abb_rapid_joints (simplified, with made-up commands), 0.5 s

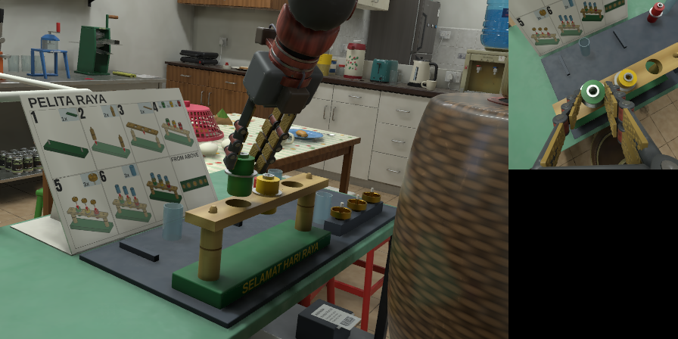R joints -24 -16 73 107 -114 23 -27, 444 74 226, 50 -17 -85, -32 -95 0, 38. Torso joints 420. Camera -76 680 410, 62 -75 -25, -75 -65 9
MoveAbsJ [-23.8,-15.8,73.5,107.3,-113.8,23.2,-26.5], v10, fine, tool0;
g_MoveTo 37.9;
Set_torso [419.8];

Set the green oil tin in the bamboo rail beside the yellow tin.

MoveAbsJ [-23.8,-15.5,76.1,105.1,-115.4,23.5,-24.8], v30, fine, tool0;
g_MoveTo 28.5;
